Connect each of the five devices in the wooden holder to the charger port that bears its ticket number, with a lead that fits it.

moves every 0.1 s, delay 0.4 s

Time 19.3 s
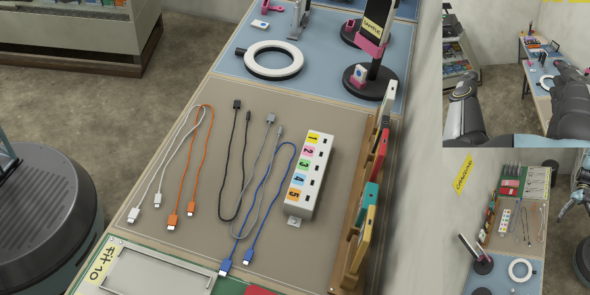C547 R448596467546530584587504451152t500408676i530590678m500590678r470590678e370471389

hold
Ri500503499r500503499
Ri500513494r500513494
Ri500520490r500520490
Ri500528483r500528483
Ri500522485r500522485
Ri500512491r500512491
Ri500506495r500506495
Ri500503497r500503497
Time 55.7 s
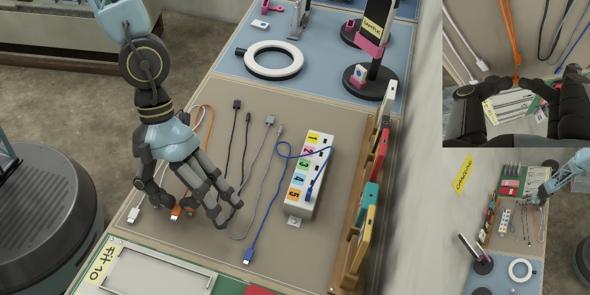C547 R480666370519591462587467464009t500482659i530603673m500514661r470597676e413509437

R524481506509511487500t500510495m500485492
R526481506508511487500t500508496m500487493
R527481506508511486500t500509494m500485491
R527481507509511486500t500511493m500483489
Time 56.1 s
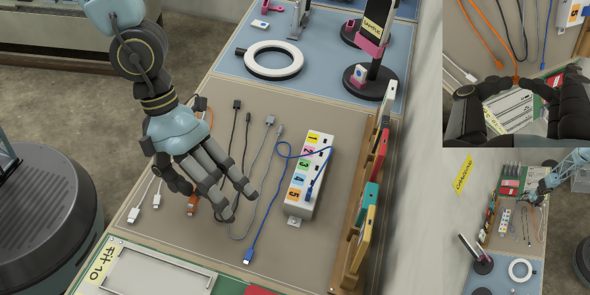C547 R489658371531590469572457446009t500482659i530604673m500514661r470594676e407505430

R528481507509511486500t500513493m500480488
R529483506508511487500t500514492m500478486
R530484508508511487500t500516490m500476484
R529485508509511486500m500475483
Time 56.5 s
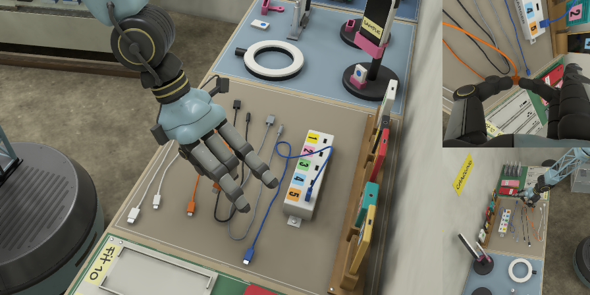C547 R502649374545585474549452428009t500482659i530604673m500514661r470594676e403503427

R528487507508511486500
R528489506508511486500
R528491508508511486500
R525493506508511486500
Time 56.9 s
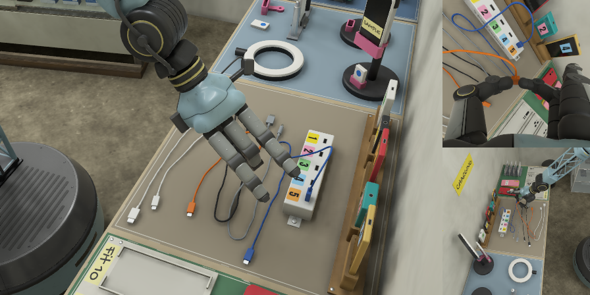C547 R513643377556579475530453417009t500482659i530605673m500514661r470594676e403503426

R524496506508511487500
R523501506508511487500
R522504506508511486500e515514505
R519508505508512486500
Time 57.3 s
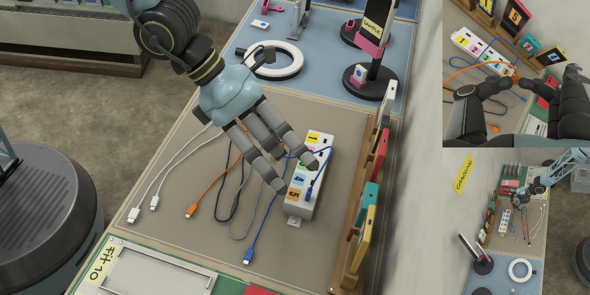C547 R525639379567570474506460409009t500482659i530605672m500514661r470594676e406505427

R517513505508512486500
R514518504508511486500
R511522503508511486500
R508525502508510487500
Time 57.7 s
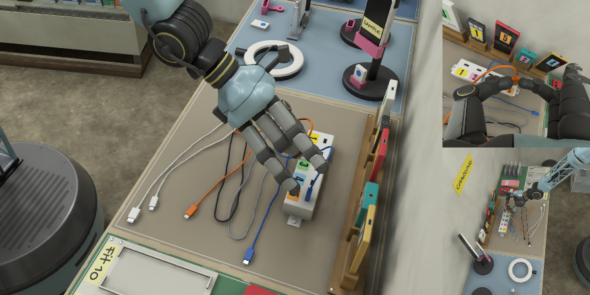C547 R536641382575558469481474405009t500482659i530605672m500514661r470594676e412511429

R506525503507509489500
R503520501505507492500i500503498m500475484
R501513502503504495500t500513492i500502499m500480488r500498501
R500506500501502497500t500510494i500501499m500486492r500496502
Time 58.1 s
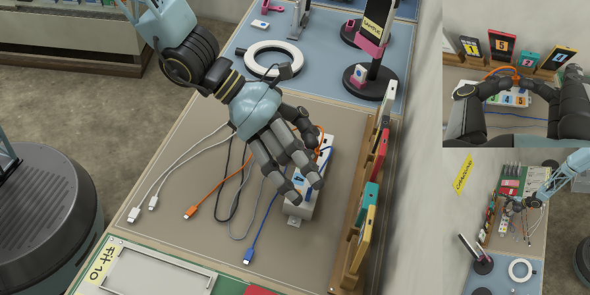C547 R540650383580547463463491408009t500482659i530605672m500514661r470594676e419522426

Rt500509495i500502499m500487493r500498501
Rr500501500
R500500501i500499500
Ri500500499
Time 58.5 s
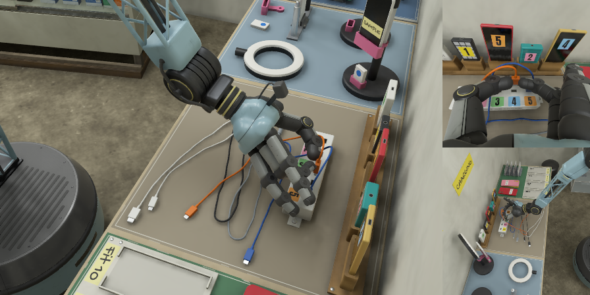C547 R541655383581543460457497410009t500482659i530605672m500514661r470593677e422528424

R499502500i500499500
R499504500i500496502
R499506500i500493504
R499506501501499501500
R499505501
